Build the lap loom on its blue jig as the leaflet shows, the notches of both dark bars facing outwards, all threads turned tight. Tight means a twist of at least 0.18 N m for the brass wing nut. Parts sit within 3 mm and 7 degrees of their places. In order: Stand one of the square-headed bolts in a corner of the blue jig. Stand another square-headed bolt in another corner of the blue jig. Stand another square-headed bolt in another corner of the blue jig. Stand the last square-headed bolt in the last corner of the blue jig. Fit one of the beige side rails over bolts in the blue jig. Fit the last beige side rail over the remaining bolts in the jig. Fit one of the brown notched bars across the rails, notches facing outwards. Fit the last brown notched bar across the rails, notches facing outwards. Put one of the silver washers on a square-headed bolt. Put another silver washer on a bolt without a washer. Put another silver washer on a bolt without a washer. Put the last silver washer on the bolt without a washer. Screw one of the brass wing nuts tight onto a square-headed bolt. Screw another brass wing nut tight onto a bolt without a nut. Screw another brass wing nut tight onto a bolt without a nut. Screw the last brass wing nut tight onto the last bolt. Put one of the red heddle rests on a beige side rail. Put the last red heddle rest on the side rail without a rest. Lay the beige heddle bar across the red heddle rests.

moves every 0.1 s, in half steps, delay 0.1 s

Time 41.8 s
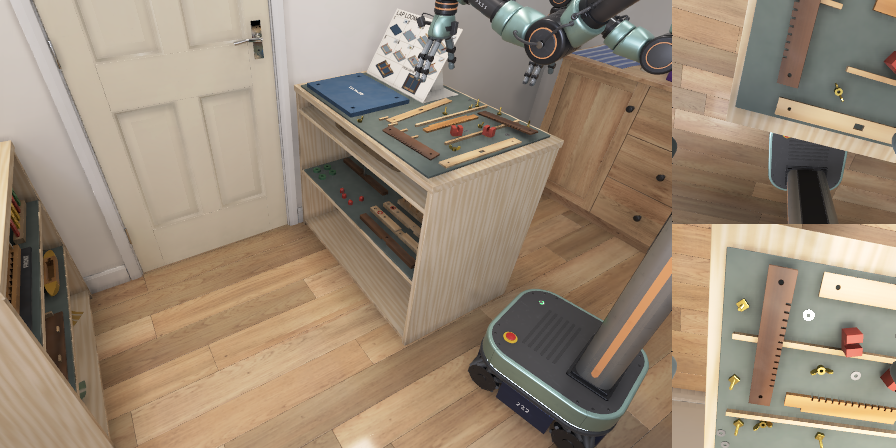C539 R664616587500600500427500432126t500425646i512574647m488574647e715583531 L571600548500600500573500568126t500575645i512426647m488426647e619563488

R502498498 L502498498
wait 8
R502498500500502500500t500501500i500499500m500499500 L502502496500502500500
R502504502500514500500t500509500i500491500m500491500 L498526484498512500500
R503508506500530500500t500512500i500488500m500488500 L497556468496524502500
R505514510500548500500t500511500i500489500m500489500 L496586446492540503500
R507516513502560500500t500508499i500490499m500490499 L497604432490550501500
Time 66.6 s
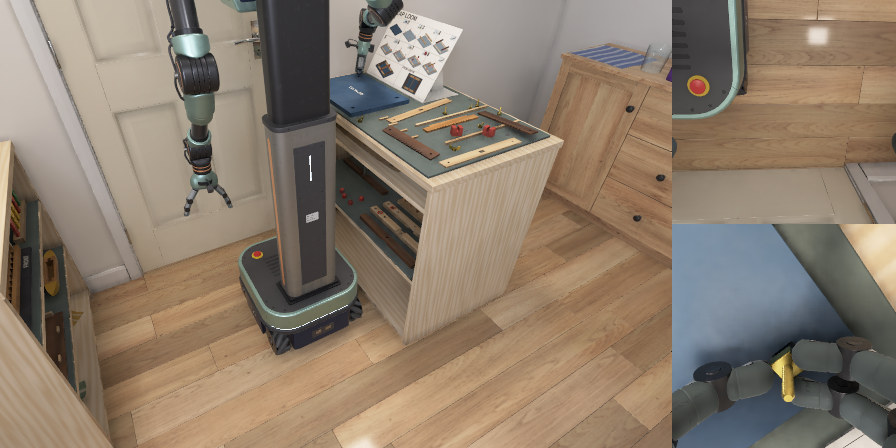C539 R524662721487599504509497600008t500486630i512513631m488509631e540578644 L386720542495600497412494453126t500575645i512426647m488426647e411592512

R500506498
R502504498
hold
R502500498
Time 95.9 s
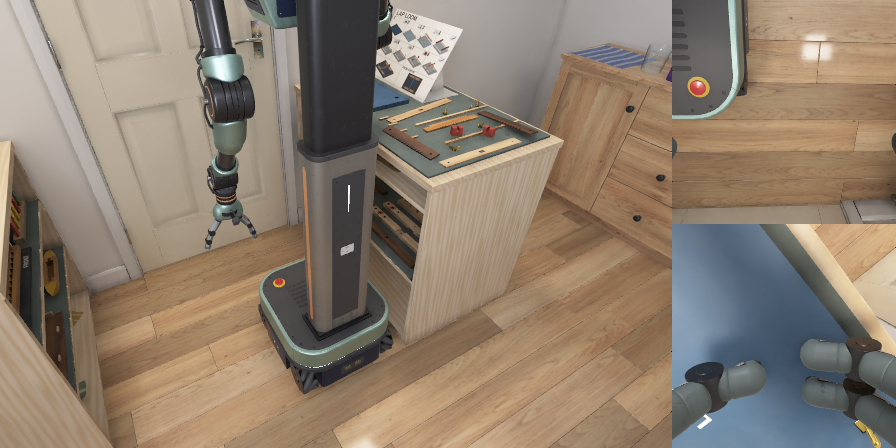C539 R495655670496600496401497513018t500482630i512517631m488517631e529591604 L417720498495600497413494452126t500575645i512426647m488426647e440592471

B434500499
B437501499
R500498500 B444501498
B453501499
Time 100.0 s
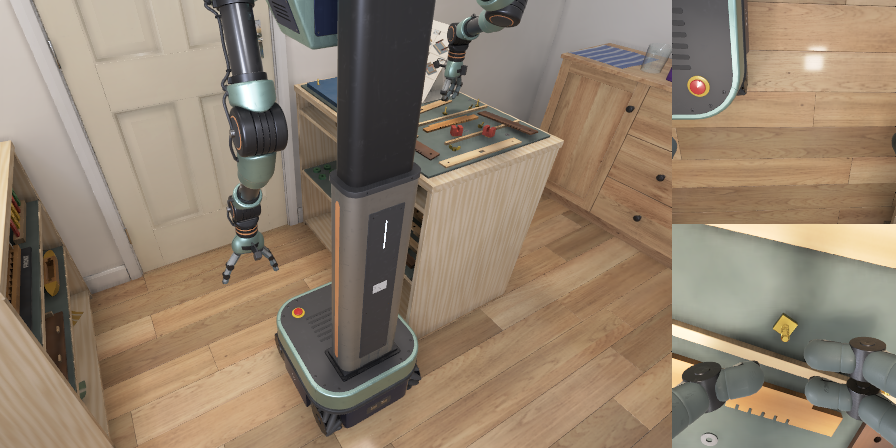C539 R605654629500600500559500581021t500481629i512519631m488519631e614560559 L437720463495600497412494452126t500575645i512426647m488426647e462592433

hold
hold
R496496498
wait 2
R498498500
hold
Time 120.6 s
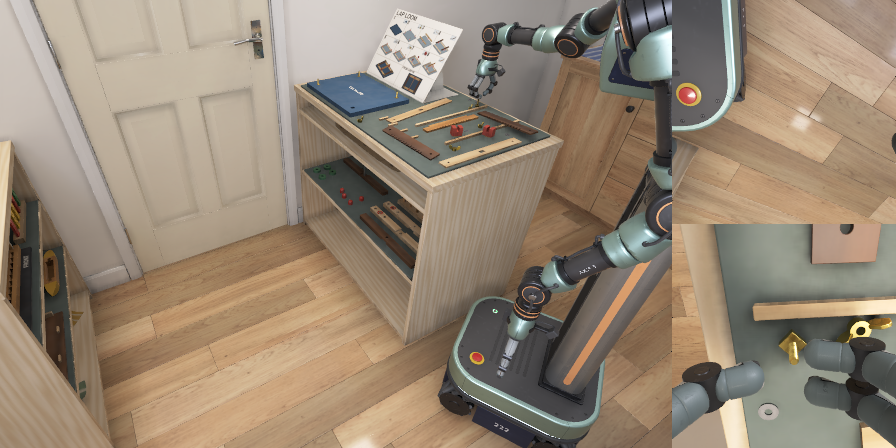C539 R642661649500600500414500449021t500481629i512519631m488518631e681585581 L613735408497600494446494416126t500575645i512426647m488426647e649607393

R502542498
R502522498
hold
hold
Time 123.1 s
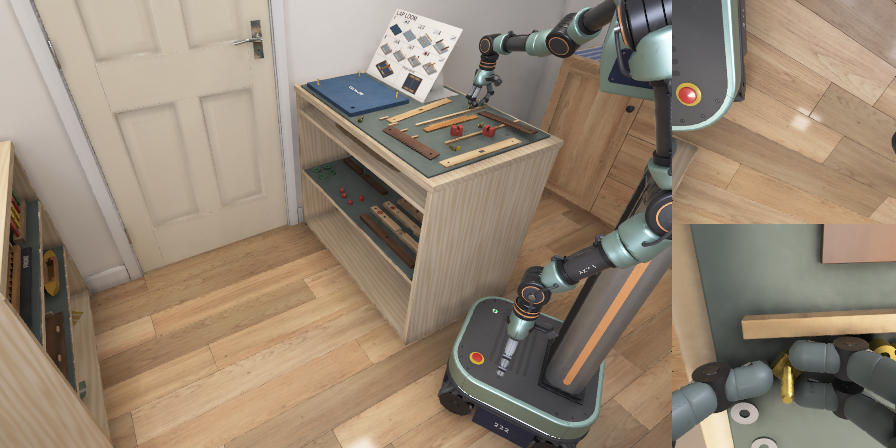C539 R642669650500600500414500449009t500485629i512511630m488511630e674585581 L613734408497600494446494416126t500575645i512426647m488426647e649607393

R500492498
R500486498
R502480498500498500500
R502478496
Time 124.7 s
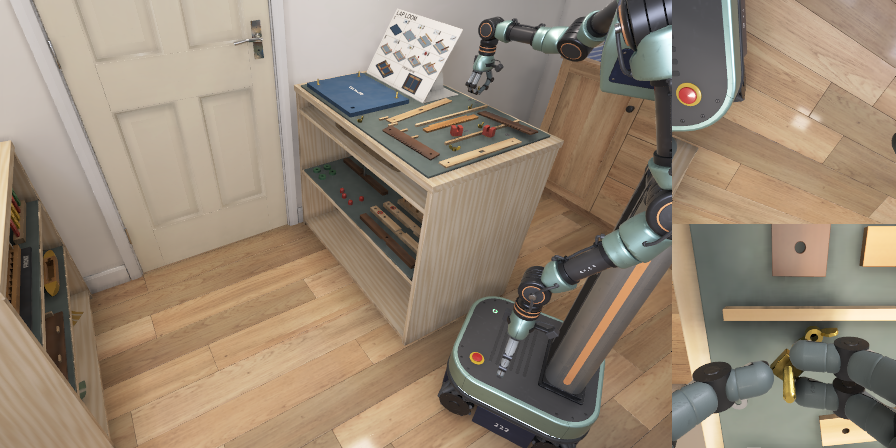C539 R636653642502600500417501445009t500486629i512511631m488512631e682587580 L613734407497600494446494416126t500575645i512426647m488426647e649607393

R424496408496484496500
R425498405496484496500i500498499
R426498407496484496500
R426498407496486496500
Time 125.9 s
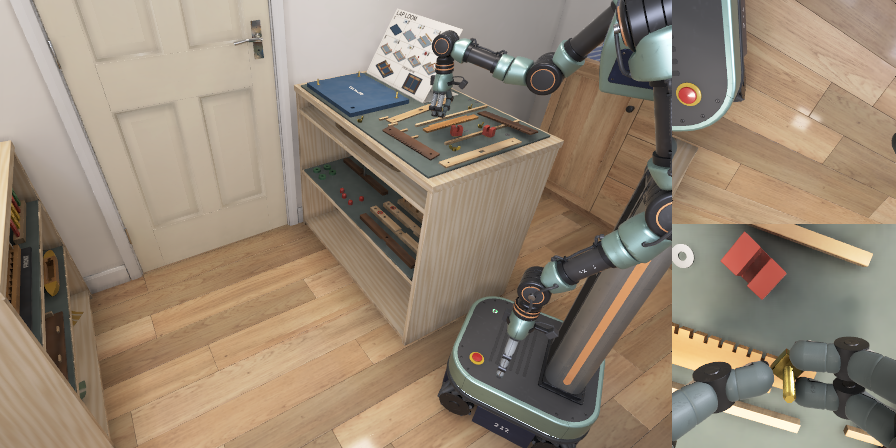C539 R589653587510599493439500420009t500486629i512511631m488512631e651603549 L613735407497600495446494416126t500575645i512426647m488426647e649607393

R442498430496488498500
R454498443496490498500
R474498467
hold
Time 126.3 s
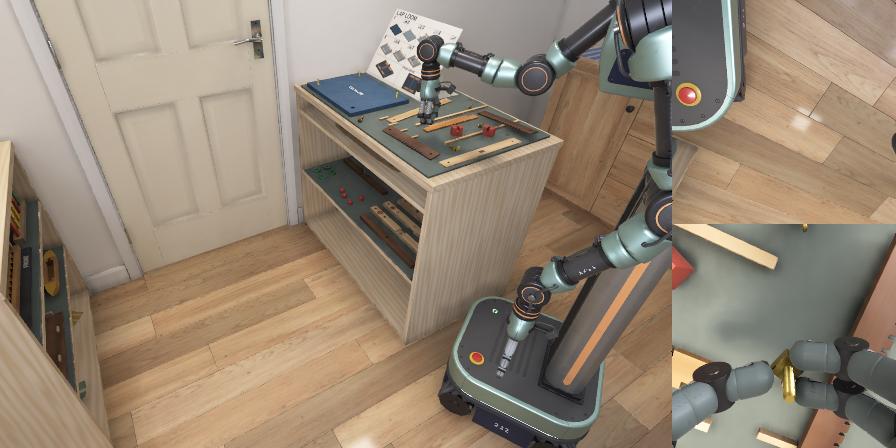C539 R578653573513599491446499416009t500486629i512511631m488512631e640601540 L613735407497600495446494416126t500575645i512426647m488426647e649607393

hold
hold
hold
hold
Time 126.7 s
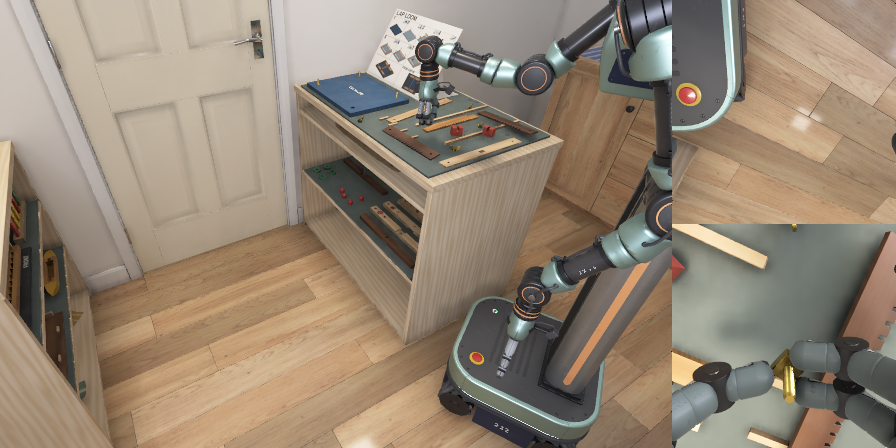C539 R577653573513599491446499416009t500486629i512511631m488512631e639600539 L613735407497600495446494416126t500575645i512426647m488426647e649607393

R502500500
hold
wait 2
B501502498
B503508494
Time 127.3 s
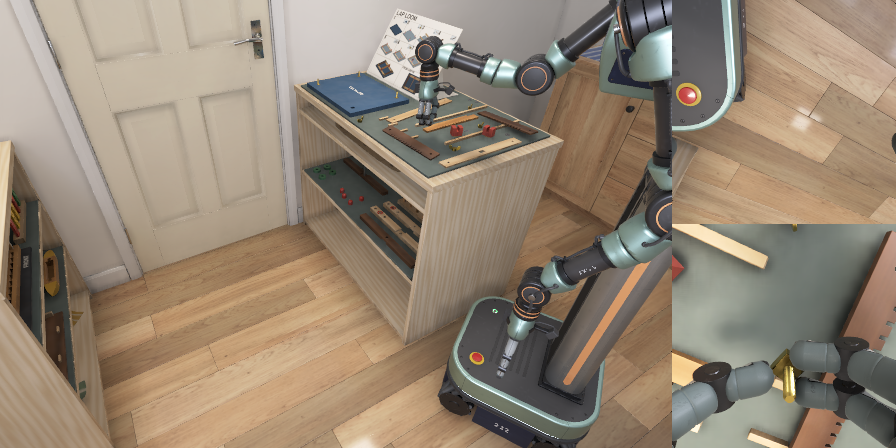C539 R577653573513599491446499416009t500486629i512511631m488512631e639600539 L613735407497600495446494416126t500575645i512426647m488426647e649607393

B506518487
B509528480
B513538473
B516546467
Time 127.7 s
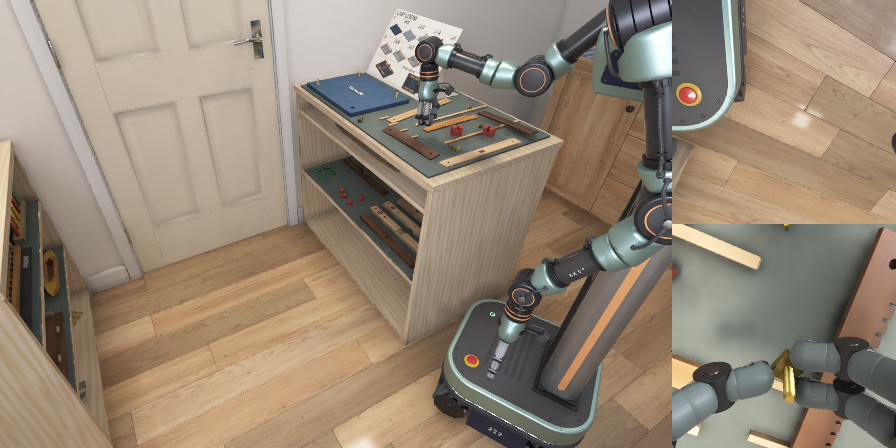C539 R576653572512599490442499418009t500486629i512511631m488512631e637600536 L604734405497600494443494418126t500575645i512426647m488426647e642607390

B519554462
B521558458
B523563454
B525566450
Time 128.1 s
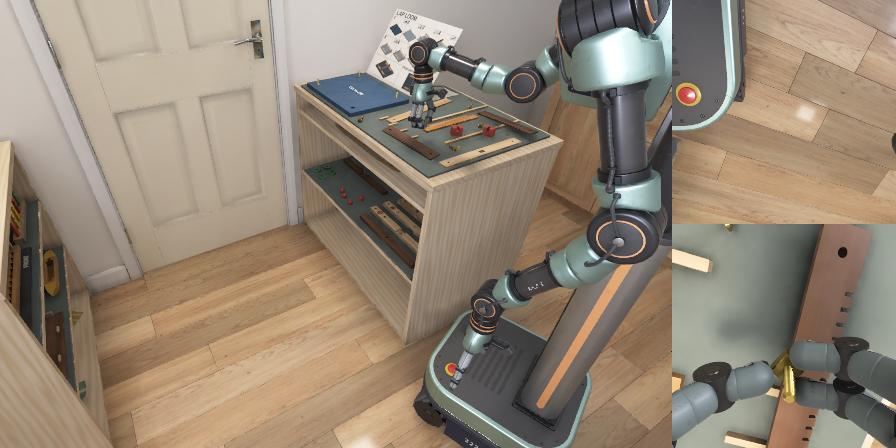C539 R571653566511599489434499425009t500486629i512511631m488512631e628600525 L580735397496600495434494425126t500575645i512426647m488426647e618607379

B526568449
B525568450
B525569450
B524566452
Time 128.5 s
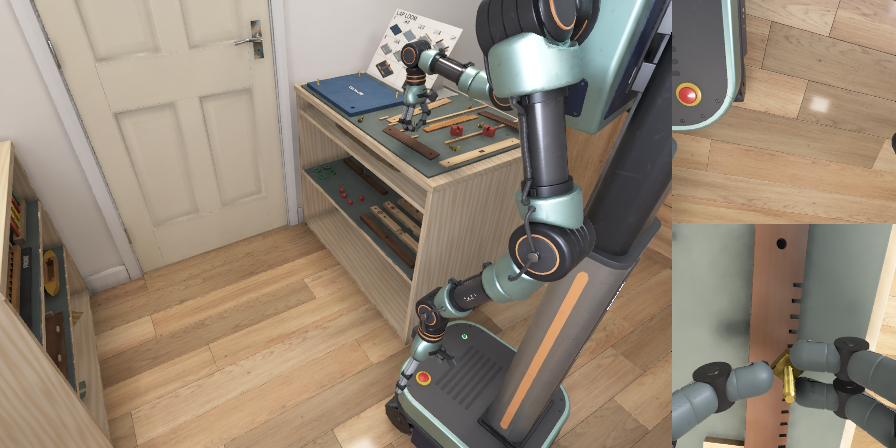C539 R563653560509599487424499435009t500486629i512511631m488512631e614600512 L549735392496600496424494435126t500575645i512426647m488426647e584607369

B523562454
B521556458
B519551463
B515543469
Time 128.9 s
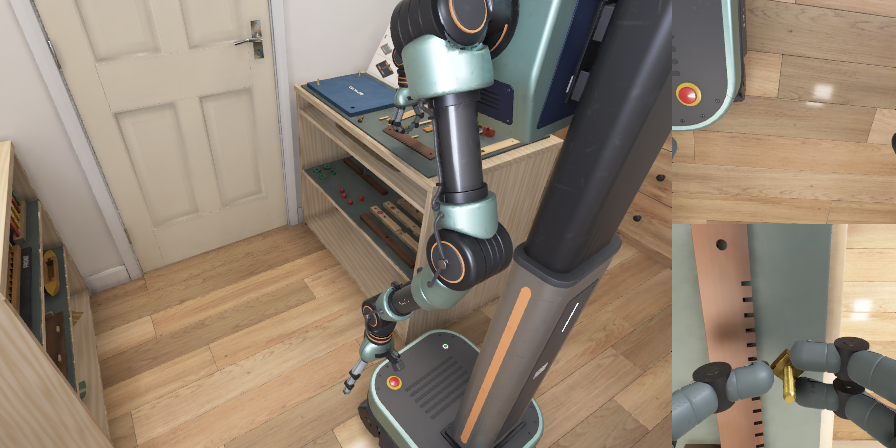C539 R556653556508599486416499446009t500486629i512511631m488512631e600600501 L520735391495600496416494445126t500575645i512426647m488426647e551607363

B511534475
B509525481
B505515489
B502507495
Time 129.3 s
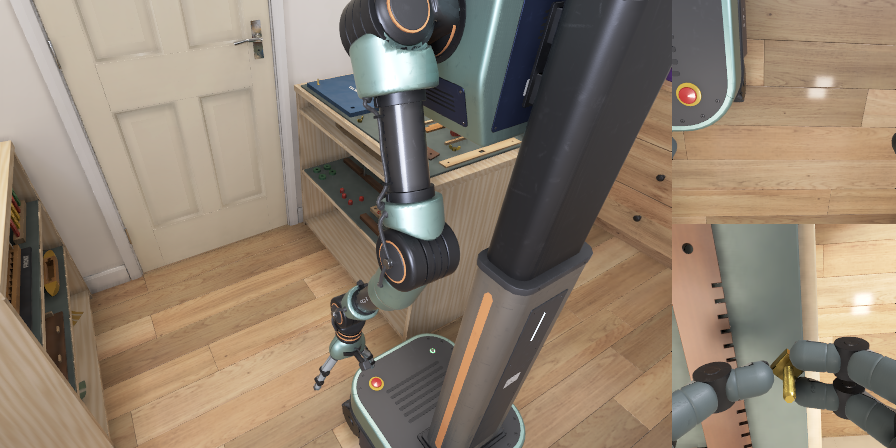C539 R552653554507599486413499451009t500486629i512511631m488512631e591600496 L505735392495600497413494451126t500575645i512426647m488426647e532607362

B502504497
B506506495
B512511490
B516517486
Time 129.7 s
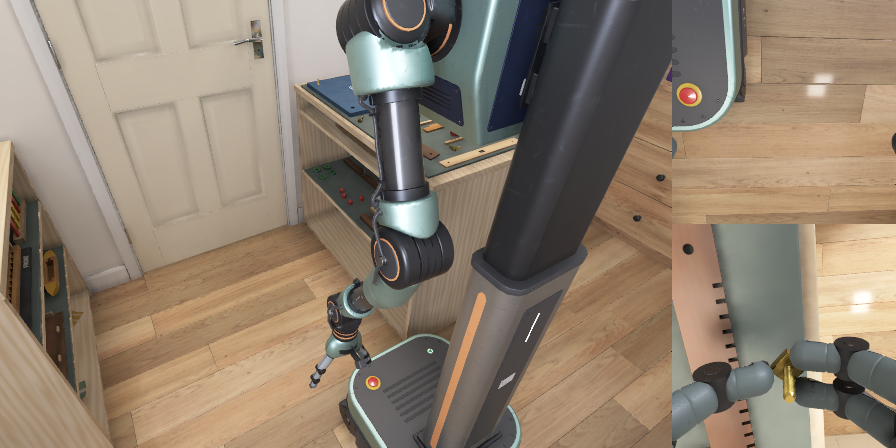C539 R552653555506599486412499452009t500486629i512511631m488512631e590600496 L503734393495600497412494452126t500575645i512426647m488426647e528607363

B521522482
B525526478
B530529474
B533533471
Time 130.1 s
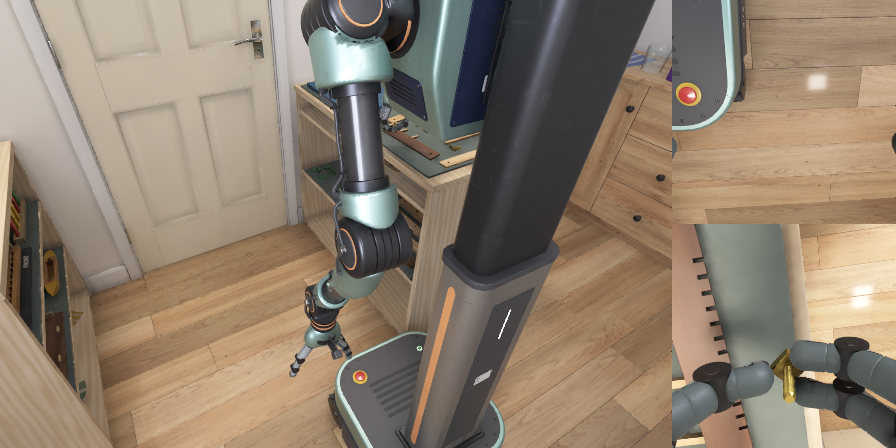C539 R547653559506599486410499457009t500486629i512511631m488512631e583600498 L489735400495600497410494457126t500575645i512426647m488426647e515607368

B537536469
B540539465
B544543462
B547546459
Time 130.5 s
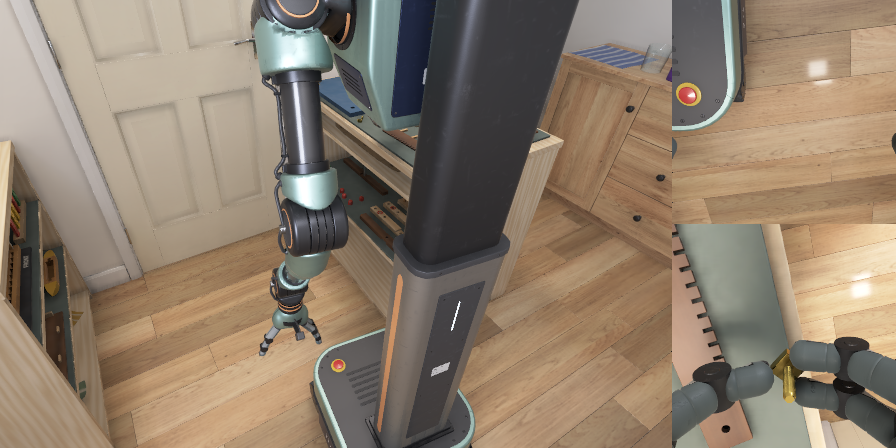C539 R540653567504599485406499466009t500486629i512511631m488512631e570600503 L468735414494600497406494466126t500575645i512426647m488426647e491607379

B550548458
B552550456
B554552453
B554552453
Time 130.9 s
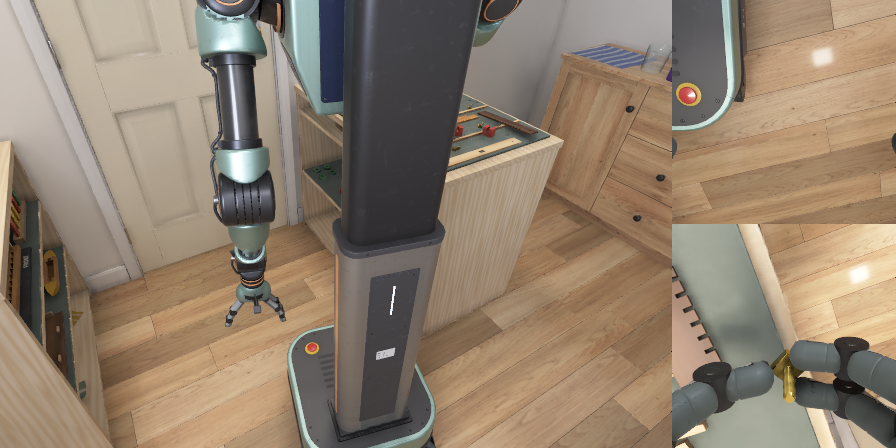C539 R532653579502599485403499478009t500486629i512511631m488512631e554600510 L441735436494600498403494477126t500575645i512426647m488426647e461607397

B556554451
B557555452
B556553453
B556553453
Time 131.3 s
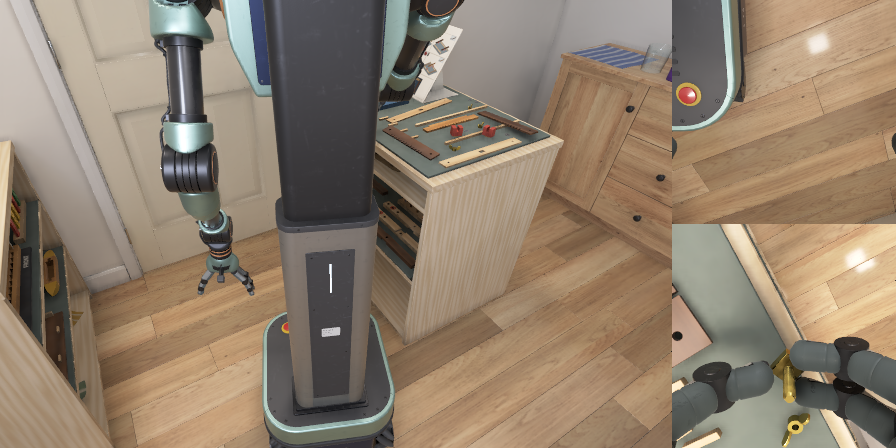C539 R524653592500599484400499491009t500486629i512511631m488512631e538600521 L415735463494600499401494491126t500575645i512426647m488426647e430607422

B556554451
B553551454
B553551454
B550548457
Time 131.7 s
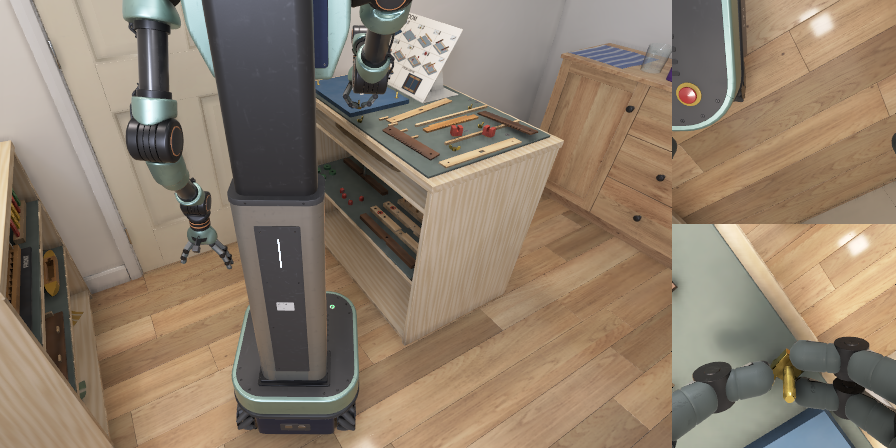C539 R519653606498599484400499505009t500486629i512511631m488512631e523600534 L393735493494600500400494504126t500575645i512426647m488426647e402607451

B549548458
Rt500503499i500497498 B546545461
B542541464
R502498498 B539538466
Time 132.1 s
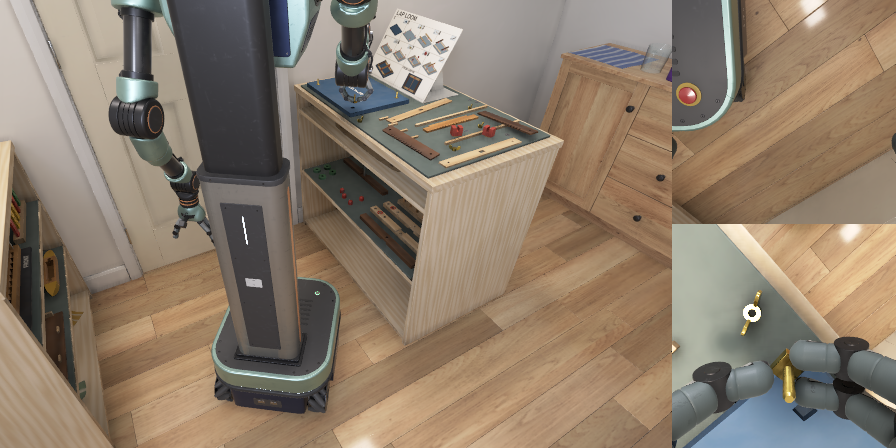C539 R516653620497599485401499516009t500486629i512511631m488512630e511600548 L378735522494600500401494516126t500575645i512426647m488426647e381607479

B536535468
B532532472
B526527477
B523524479
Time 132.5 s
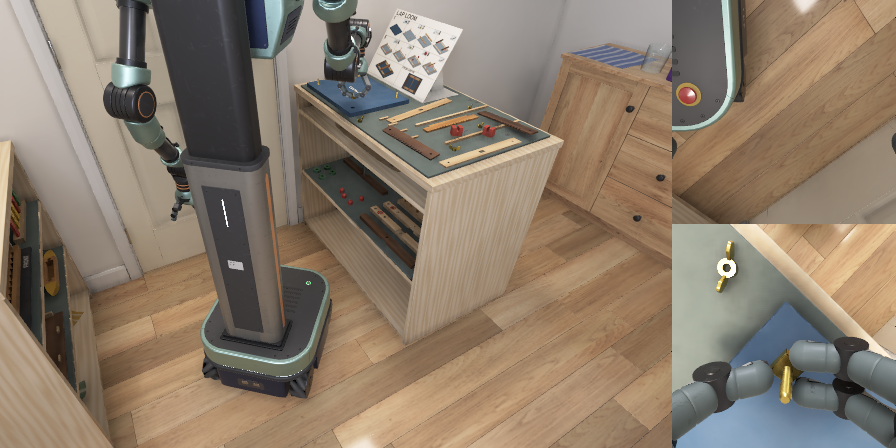C539 R515653629495599485403499525009t500486629i512511630m488511630e503600558 L369735543494600501403494524126t500575645i512426647m488426647e368607502

B519519483
B515515487
B510510492
B505505496
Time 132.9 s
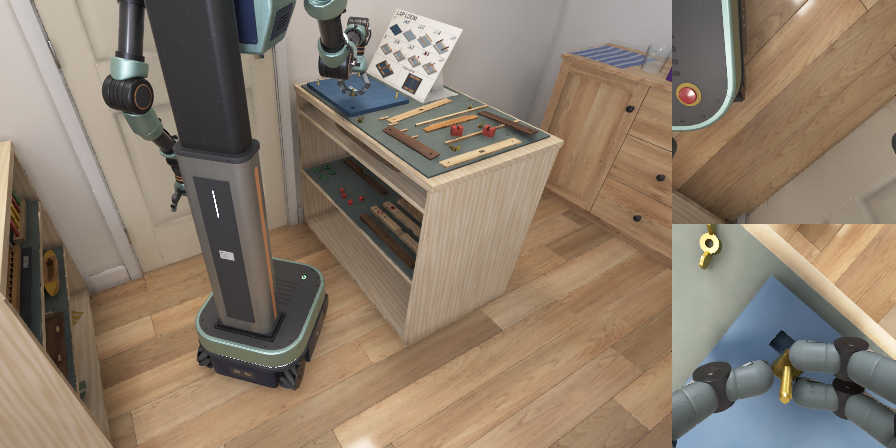C539 R515653634495599485404499529009t500486629i512511630m488511630e499600565 L365735555494600501404494529126t500575645i512426647m488426647e362607515

hold
hold
hold
hold
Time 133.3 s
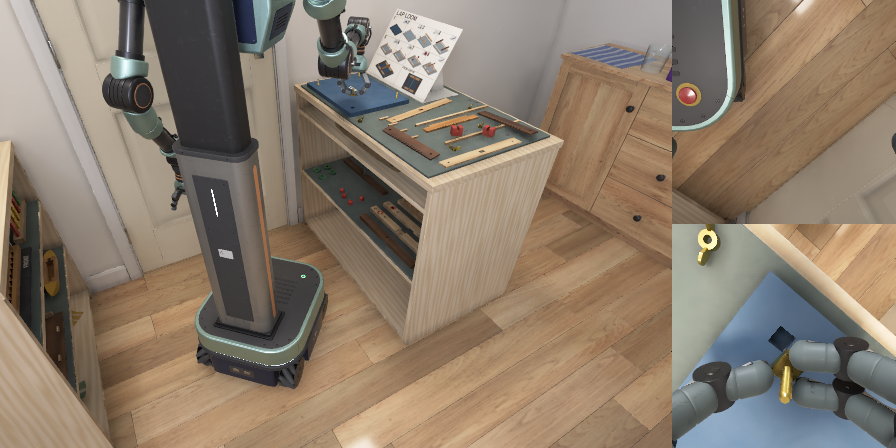C539 R515653634494599485405499530009t500486629i512511630m488511630e499600566 L365735556494600501405494529126t500575645i512426647m488426647e361607517

hold
hold
hold
hold
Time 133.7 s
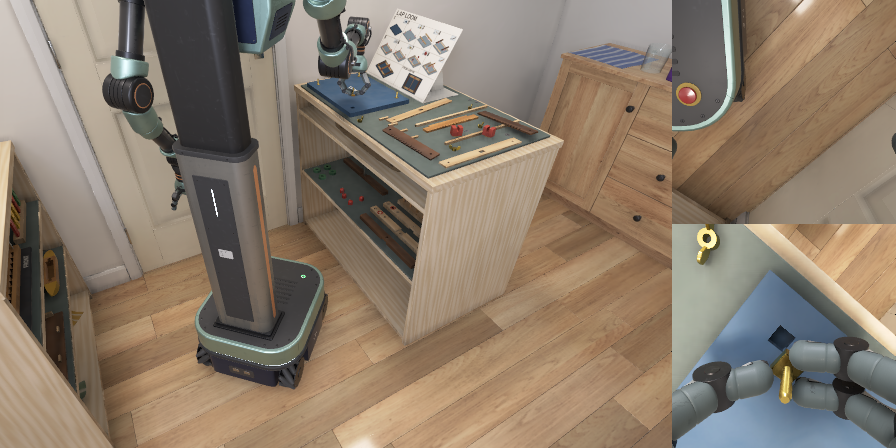C539 R515653635494599485404499530009t500486629i512511630m488511630e499600566 L365735556494600501405494529126t500575645i512426647m488426647e361607517

R502510496499498494500
R503522494497496488500
R501532494497498490500
R500532496499498494500t500503498i500498499m500498499
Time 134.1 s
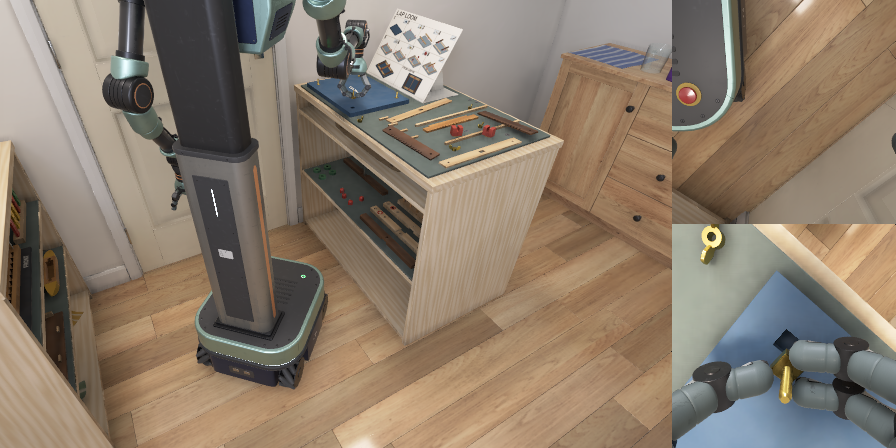C539 R515656634500599484404504528009t500486629i512511630m488511630e498600566 L365735556494600501405494529126t500575645i512426647m488426647e361607517

R500520498
R500508498
hold
hold
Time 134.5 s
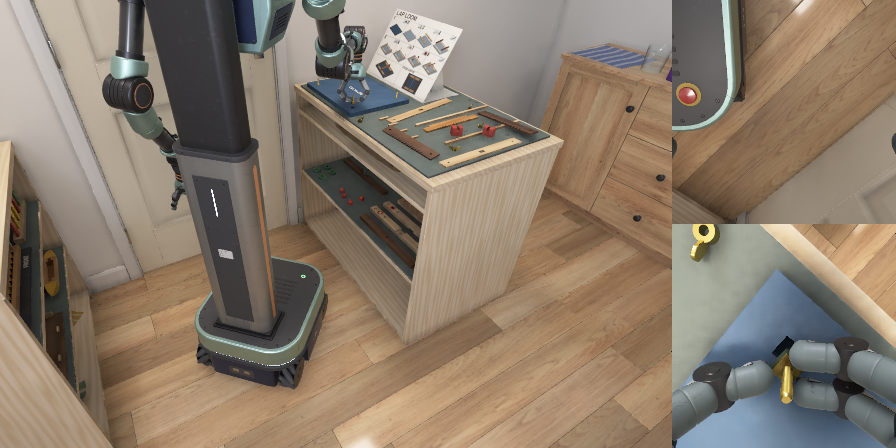C539 R515660634501599484404506528009t500486629i512511630m488511630e497601566 L365735556494600501405494529126t500575645i512426647m488426647e361607517

hold
R500500498
R500504496
R499508494500498502500
R499510492
R499510492500498502500
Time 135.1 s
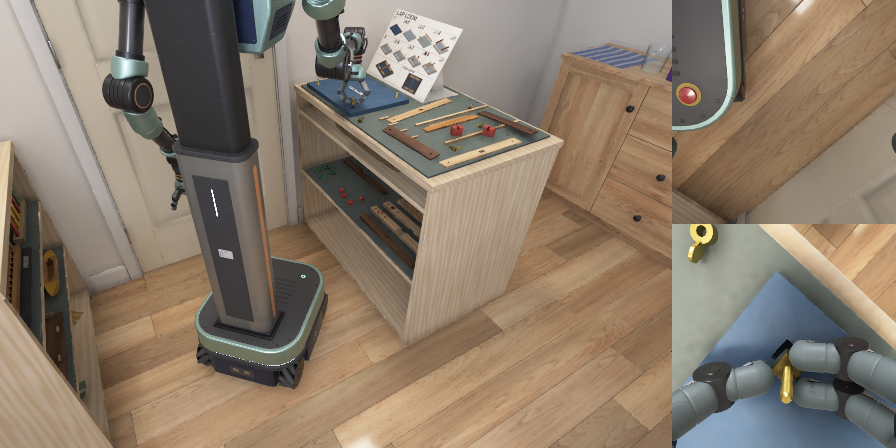C539 R515661633501599484404505527009t500486629i512511630m488511630e497601565 L365735556494600501405494529126t500575645i512426647m488426647e361607517

R499508494500500502500
R500506498
R500504500
R500502502
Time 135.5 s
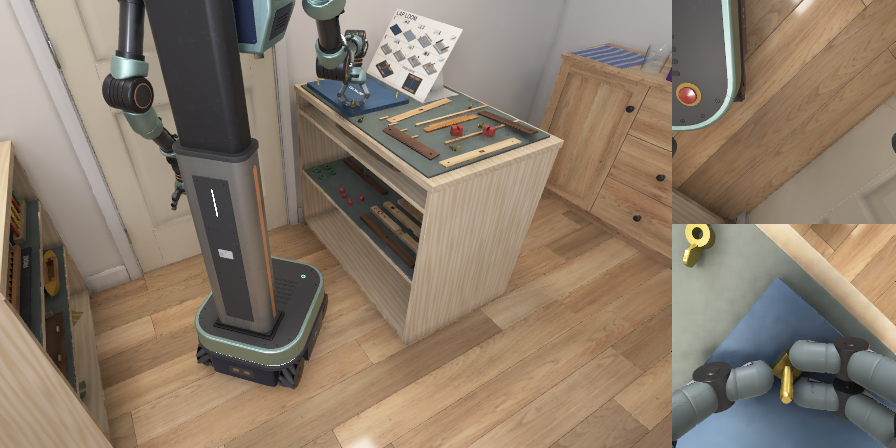C539 R515663633500599484404504527009t500486629i512511630m488511630e497601565 L365735556494600501405494529126t500575645i512426647m488426647e361607517

R500500502
R500500502
R500500500502500500500
R500500500506500499500
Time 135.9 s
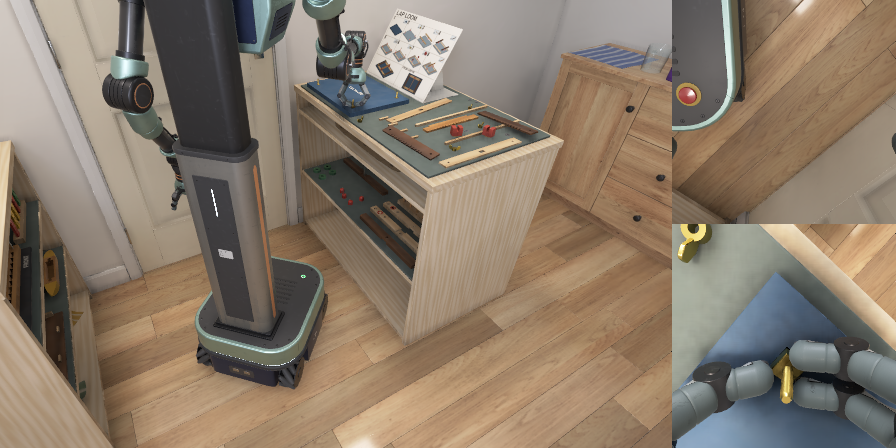C539 R515664633500599484404504527009t500486629i512511630m488511630e498601565 L365735556494600501405494529126t500575645i512426647m488426647e361607517

R500500498512500497500
R500500496516500496500
R499502494518500496500
R499502494518500496500
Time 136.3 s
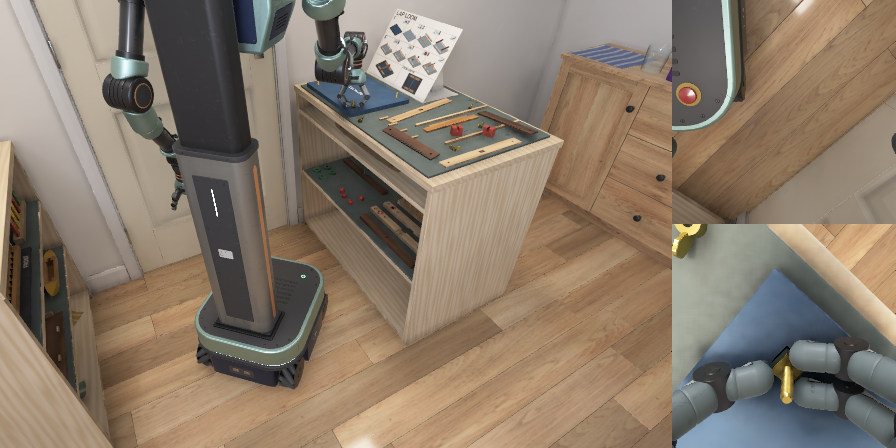C539 R515664633501600491404504527009t500486629i512511630m488511630e496603561 L365735556494600501405494529126t500575645i512426647m488426647e361607517

R500500496514500497500
hold
hold
Rt500503498i500499500
